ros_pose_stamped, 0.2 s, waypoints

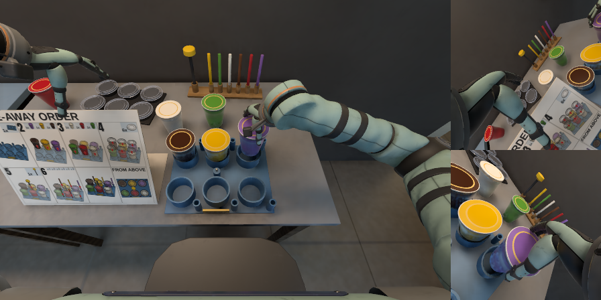R 456 -79 169, 0 0 -100, 97 26 0, 81, tips 12 -8 103, 19 90 103, 2 87 104. L 422 291 326, 0 0 -100, -97 24 0, 81, tips 10 25 96, 19 -101 98, 4 -101 103. Base. Head 0 52. Camera 110 1 582, 55 0 -83, 0 -100 0
right_pose: {position: {x: 0.4557, y: -0.0794, z: 0.1690}, orientation: {x: -0.609, y: -0.793, z: -0.001, w: 0.001}}
right_gripper: {position: 0.0806}
right_thumb: {thumb_x: 0.0118, thumb_y: -0.0079, thumb_z: 0.1034}
right_index: {index_x: 0.0185, index_y: 0.0896, index_z: 0.1027}
right_middle: {middle_x: 0.0024, middle_y: 0.0872, middle_z: 0.1036}
left_pose: {position: {x: 0.4217, y: 0.2910, z: 0.3261}, orientation: {x: -0.615, y: 0.789, z: 0.001, w: 0.001}}
left_gripper: {position: 0.0806}
left_thumb: {thumb_x: 0.0100, thumb_y: 0.0249, thumb_z: 0.0962}
left_index: {index_x: 0.0193, index_y: -0.1014, index_z: 0.0984}
left_middle: {middle_x: 0.0038, middle_y: -0.1015, middle_z: 0.1032}
base: {forward: 0.0000, left: 0.0000, turn_left: 0.000}
head: {pan: 0.000, tilt: 0.900}

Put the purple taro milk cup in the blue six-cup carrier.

right_pose: {position: {x: 0.4543, y: -0.0787, z: 0.1586}, orientation: {x: -0.609, y: -0.793, z: -0.001, w: 0.001}}
right_gripper: {position: 0.0684}
right_thumb: {thumb_x: 0.0101, thumb_y: 0.0105, thumb_z: 0.1046}
right_index: {index_x: 0.0176, index_y: 0.0728, index_z: 0.1062}
right_middle: {middle_x: 0.0033, middle_y: 0.0683, middle_z: 0.1028}
left_pose: {position: {x: 0.4215, y: 0.2909, z: 0.3262}, orientation: {x: -0.615, y: 0.789, z: 0.001, w: 0.001}}
left_thumb: {thumb_x: 0.0100, thumb_y: 0.0258, thumb_z: 0.0958}
left_index: {index_x: 0.0194, index_y: -0.1024, index_z: 0.0981}
left_middle: {middle_x: 0.0033, middle_y: -0.1018, middle_z: 0.1025}
base: {forward: 0.0001, left: -0.0001, turn_left: 0.000}
